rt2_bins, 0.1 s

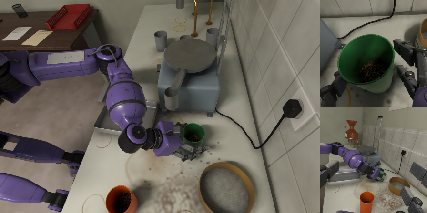R 517 -272 366, 43 90 -7, 89 -43 -11, 128. L 797 115 49, 74 34 -58, 39 -92 -3, 90. Camera 760 -175 628, -15 59 -79, 99 13 -9

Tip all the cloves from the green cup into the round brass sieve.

0 128 128 128 128 128 128 0 128 128 128 128 128 128 76
